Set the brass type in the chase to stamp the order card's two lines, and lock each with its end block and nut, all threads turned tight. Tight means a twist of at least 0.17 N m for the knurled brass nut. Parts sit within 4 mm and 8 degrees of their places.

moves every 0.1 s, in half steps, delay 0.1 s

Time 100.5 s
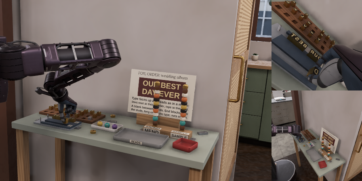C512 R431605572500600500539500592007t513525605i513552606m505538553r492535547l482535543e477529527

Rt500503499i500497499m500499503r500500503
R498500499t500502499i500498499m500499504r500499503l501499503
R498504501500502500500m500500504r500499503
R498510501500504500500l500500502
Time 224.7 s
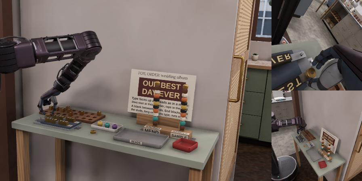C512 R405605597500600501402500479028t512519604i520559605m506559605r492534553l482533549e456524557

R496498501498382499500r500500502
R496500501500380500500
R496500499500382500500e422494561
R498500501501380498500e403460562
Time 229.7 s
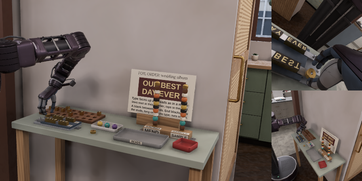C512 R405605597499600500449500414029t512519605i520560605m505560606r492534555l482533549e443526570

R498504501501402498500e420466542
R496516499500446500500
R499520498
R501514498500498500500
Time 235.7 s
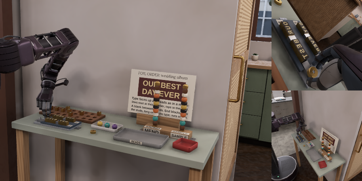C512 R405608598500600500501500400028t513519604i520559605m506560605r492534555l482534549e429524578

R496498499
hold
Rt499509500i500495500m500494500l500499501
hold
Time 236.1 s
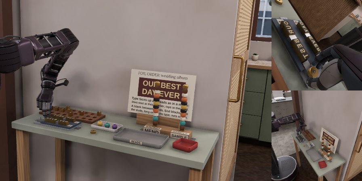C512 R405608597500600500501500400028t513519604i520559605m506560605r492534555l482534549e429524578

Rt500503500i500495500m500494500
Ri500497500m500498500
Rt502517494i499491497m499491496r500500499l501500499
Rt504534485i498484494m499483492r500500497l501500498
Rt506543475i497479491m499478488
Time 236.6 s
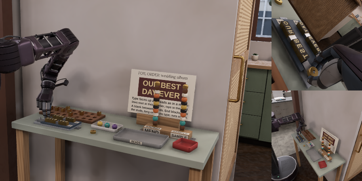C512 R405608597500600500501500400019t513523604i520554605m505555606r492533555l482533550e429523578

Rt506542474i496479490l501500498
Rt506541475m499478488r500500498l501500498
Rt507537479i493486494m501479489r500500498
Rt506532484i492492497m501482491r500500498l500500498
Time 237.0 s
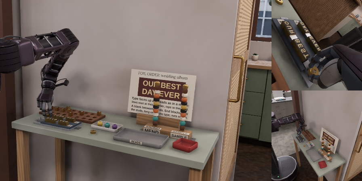C512 R405608598500600500501500400011t511527604i525547603m503555605r492533552l483533547e429524578

Rt506527488i493493498m501484493r500500498l500500498
R495498496500508500500t505522491i495493497m502486494r500500498e500498500
R495500496500518500500t504519493i497493498m502488495r500500498l500501498e505498497
R497500497500528500500t502517494i497494498m500489496r500501498
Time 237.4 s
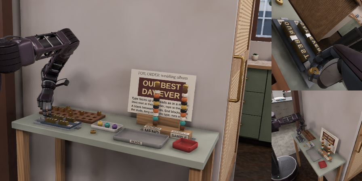C512 R406608598500600500500500400015t513526604i521551605m505555606r492533550l482533545e429523578

R494500498500532500500t503516495i498495498m500490496
R494500498500534500500i498495498m500488495l500501499
R496500499500534500500t504520493i498493497r500501499
R496500499500534500500t505524491i497490497m499486494
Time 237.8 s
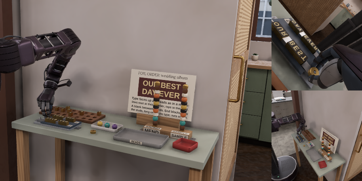C512 R405608597500600500480500402017t511525604i521552605m506555606r492534548l482534544e432524577

R496498499500532500500t507528488i497489496m498484493l500501499
R496498499500534500500t509530487i497488496m498483492r499501499e527508485
R494498498500534500500
R494500498502534501500t510529487r500501500e530510482
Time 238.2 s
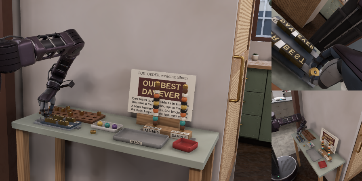C512 R406608597500600499459500409016t509525604i520551605m505555606r492535547l482535543e436524574

R494498498502532501500i498489496r500501500e533516480
R494498500500532500500t510527488i498490496
R494498500500534500500t511526489i498491496m500484493
R494498500500528500500t511525490i498491497m500485493
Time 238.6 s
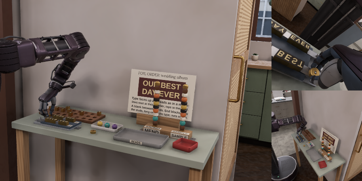C512 R406608597500600500441500419015t508525604i520551605m504555606r492536547l482535542e442526571

R494498500500516500500i498492497
Rt511525490
R493498504502502501500t502521491
Rt494513494m500488495
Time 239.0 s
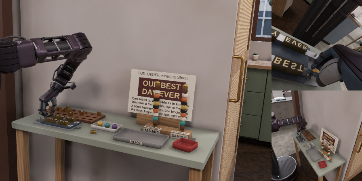C512 R406608596500600499431499427004t522535602i519548604m505554605r492536547l482535542e444526569

Rt493507497i500493497m500488495
Rt495506498i500493498m500489496
Rt494500500i500498499m500493497r500500501l500500501
Rt492488504i500506501m500501499r500499503l500499503
Rt491479505i501511501m500507500r500498507l501498506
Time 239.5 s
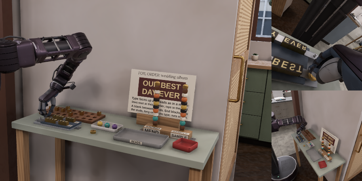C512 R405608596500600499431499428000t523540599i519548604m505552605r492536547l482535543e444526569

Rt490477505i501510501m500508500r500499504l500498504
Rt488474505
Rt486476503m500502500r500500502l500500501
Rt491489500
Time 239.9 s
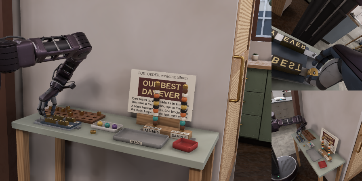C512 R405608597500600500431500428029t515518604i520559605m505560605r492535552l481533547e444526569

R499498498t499501500l501500501
R499490498t502507500r500500501l500500501
R496484501500492500500t503507500r500500501l500500501
R495482503500458500500t502504500l500500501
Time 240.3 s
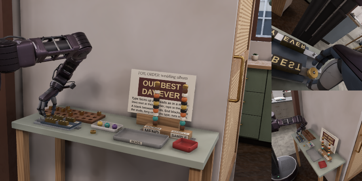C512 R405607597500600500431500427031t511516604i520559605m505560605r492534554l482533549e444526569

R496488501500418500500
R496494501501392498500e431488545
R498500501501392498500e419472546
R498510501501428498500
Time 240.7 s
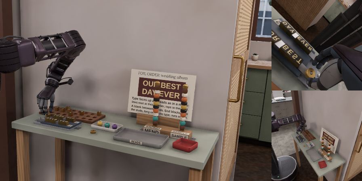C512 R405605597500600500479500402028t512519604i520559605m505560605r492534555l482533549e437525574

R498518499e468498516
R501516498e490508507
R501508498500500500500e495502503
hold
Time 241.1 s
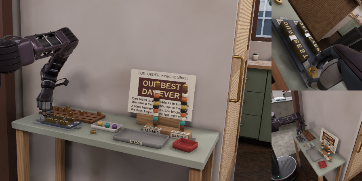C512 R405608598500600500501500400028t512519604i520559605m505560605r492534555l482533549e429523578

hold
hold
Rt500504500i500496500m500496500
hold
Rt500504500i500496500m500496500
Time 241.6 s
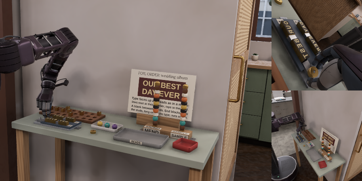C512 R405608598500600500501500400027t513519604i520559605m505559605r492534555l482533549e429523578

Rt500504500i500496500m500496500
Rt500504500i500496500m500495500
Rt501506499m500497499
Rt502524491i498489496m499489495r500500498l501500499
Rt505538479i497481492m499482490l501500498
Rt506540476i496480491m499480489r500500498
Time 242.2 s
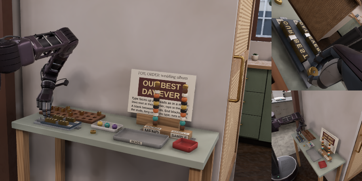C512 R405608598500600500501500400018t513524604i521554605m505555605r492534555l482533549e429523578

Rt506540475i496478490m499478488r500500498l501500498
Rt505539477r500500498l500500498
Rt506538478i499478491m500479489r500500498
R494498498500506500500t506536479i501479491m500480490r500500498l500500498
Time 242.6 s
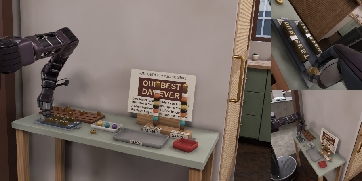C512 R405608598500600500501500400016t512526604i516554605m504554605r492534552l483533547e429523578

R496498499500518500500t505534482i502481492m500482491r500500498
R501500498500528500500t503531485i499483494m497484493r500500498l500501498
R502500499500532500500t501527488i494490496m495485493r500500498
R501500498500534500500t502523491i495491497m496487495r500501498
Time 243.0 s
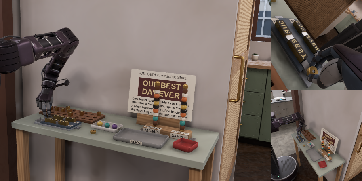C512 R405608598500600500491500400016t513525604i523552605m508555605r492534550l482533545e430523577

R497498497500534500500t505521492i497491497l500501499
R495498496500534500500t507520493m500487495
R496500499500532500500t508521492r500501499l500501499
R496500499500532500500t509523491m500487494e525508486
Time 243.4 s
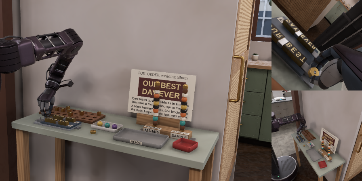C512 R406608597500600500469500405016t508525604i520552605m505555606r492535548l482535543e434523575

R496498499500532500500t510524491i498490497m500487494e530510482
R498498499500534500500t511526489i498489496m499486493
R499498498500534500500t512527489i498488496m499485493e533516480
R499500498501534498500
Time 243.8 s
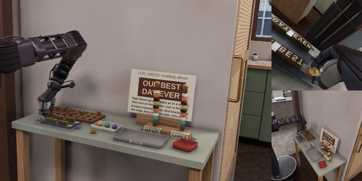C512 R405608597500600500449500414015t507526604i521552605m505554605r492536547l482535543e439525573

R499500498500532500500t514527489
R498498499500526500500t516526489i497490496
R498498499500516500500t517525490i497491497m498486494
Rt513524490i497493497
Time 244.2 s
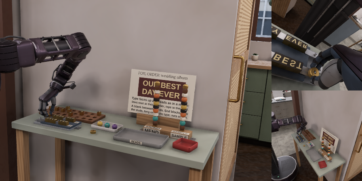C512 R406608597500600500433500426015t509525604i521550605m506555605r492536547l482535543e444526569

hold
Rt499518493i498493497m500485493
Rm500489495
Rt494499501i499498499m500494497r500500501l500500501
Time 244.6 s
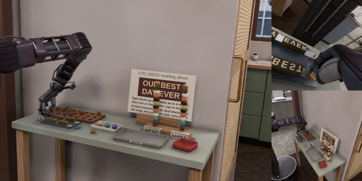C512 R405608596500600499431499428000t523542598i519548604m505552605r492536547l482535543e444526569

Rt492486505i500505501m500502499r500499503l500499503
Rt491478506i501510501m501507500r500499505l501497505
Rt490475507i501510502m501508501l501498505
Rt488472506i500507501
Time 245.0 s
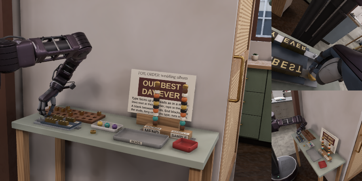C512 R405607596500600499431499428005t523538599i520555605m505556604r492535551l482533546e444526569

Rt486476503m500502500r500500502l500500502
Rt493490500
Rt499502500r500500502l500500501
R497492497t503507500l500500501
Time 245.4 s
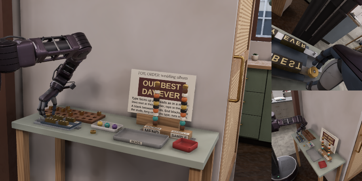C512 R405608597500600500431500428036t509512604i519560605m506560605r492535553l482533549e444526569

R496486501500494500500
R495484503500460500500r500499501
R496490501500422500500
R496494501500400500500e438496543
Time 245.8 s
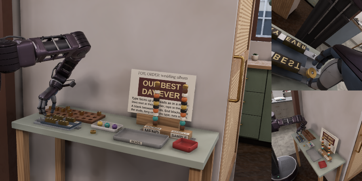C512 R405606597500600500443500418029t512518604i519560605m506560605r492534555l482533550e443525570

R496500501500402500500t500501500e428476540
R498510499501434498500
R499518498501470498500
R499516498
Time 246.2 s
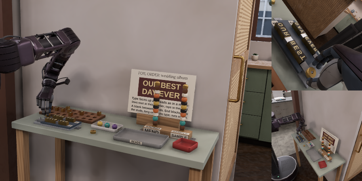C512 R405607597500600500495500400029t513519604i519560605m506560605r492534555l482533550e431523577

hold
hold
hold
R498500499t500510500i500490500m500490501
Rt501511498i500494499m500496499r500500499l500500499
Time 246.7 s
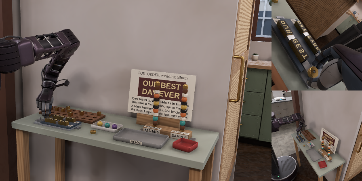C512 R405608597500600500496500400028t513519604i519560605m506560605r492534555l482533550e430524578

R499500502t500504500i500496500m500497500r499500500l501500500
Rt501509497i500494498m499495498
R498500499t503526490i498485495m499485494r500500499l500500499
Rt506539478i497476490m499477489r500500497l500500498
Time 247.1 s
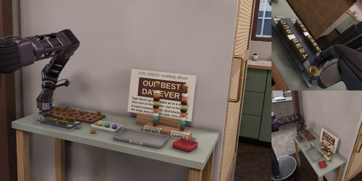C512 R405608598500600500495500400019t513524604i520556606m505556605r491534555l482533550e430524578

Rt506541475i496475489m499477488
Rl501500498
Rr500500498l501501498
Rr500500498
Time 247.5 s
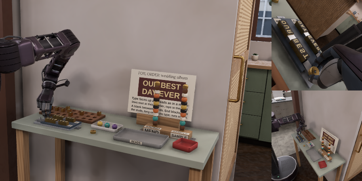C512 R405608598500600500496500400015t513526604i519554605m504553605r491534552l482533548e430524578

Rt505538477i496477490m499480489r500500498l500500498
Rt504536480i497478491m499481491r500500498l500500498
Rt503534482i496480492m499483492r500500498
Rt500532484i492481492m496485493r500501498l500501498
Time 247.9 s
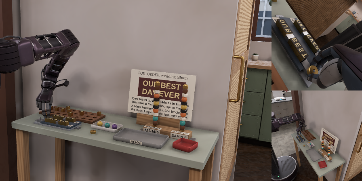C512 R404608597499600500495500400016t516525604i525554606m508553605r492534550l482533545e430525578

Rt498529487i491483493m495488494
R504500501500500500500t499524490i494485494m498489495r500501499
R500500500500512500500t501524490m500488494r500501499l500501499
R500500500501524498500t502527488i497483493m500486493
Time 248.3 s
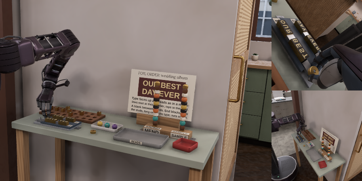C512 R405608598500600500495500400016t513526604i521554606m505554605r492534548l482534543e430525578

R501498498501532498500t503530486i497482493m499484492r500501499
R501498498500536500500t505533483i496481492m498482491
R501498498500536500500t506535482i496481492m498481491r500501499
R498498499500536500500t508534482m499481490
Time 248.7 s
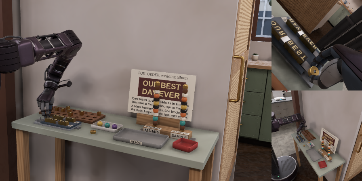C512 R405608598500600500476500403015t510526604i521553605m505554605r492535547l482535543e433525576

R496498499500534500500t510534482i496481492m501481490
R499498498500534500500t511534482
R499498496500534500500t511532484m502484492e531506480
R505498497501532498500e536514477
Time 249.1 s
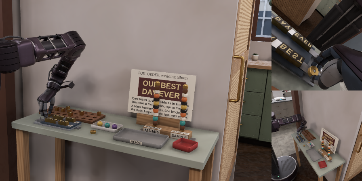C512 R404608598500600499453499411015t509526604i518554605m508553605r492536547l482535543e437525574

R505498497500522500500t510532484i501480492m497485493
hold
hold
Rt512529486i495481492m501489494
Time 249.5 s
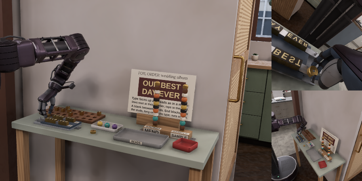C512 R404608598500600500440499420012t508527603i522553605m503550604r492536547l482535543e442528571

Rt511527488m502492495
Rt506514496i496490497m501496498
Rt499500500i501499500m499500500
Rt499498500i502501500m499502500
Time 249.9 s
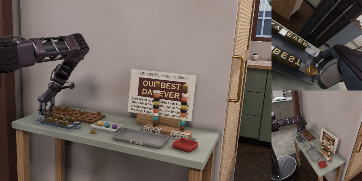C512 R404608598499600500440499420013t509527603i522554606m504550604r492536547l482535543e442528571

Rt500497500i502503500m499504500
Rt503493500i500507499m500507500r500499501l500500501
Rt505493501i498505500m502508500r500498505l501498503
Rt504495501i497503500m502507500r500499504l500499504
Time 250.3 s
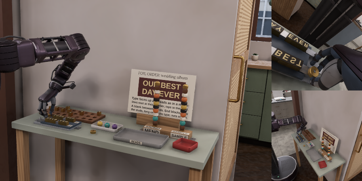C512 R405608597500600499440499420021t508522604i524557605m502555605r492536547l482535543e442527571

Rt503499500i497500500m502503500r500499503l501498504
Rt501501500m501500500r500500504l500499504
hold
Rr500500504
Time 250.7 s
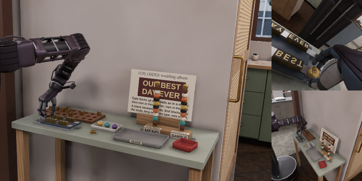C512 R405608597500600499440499420030t512518604i521560605m505561605r492534552l482533548e442527571

Rr500500502l500500501
hold
hold
Rt500511500i499489500m501489500
Rt501511498i499495499m500496499
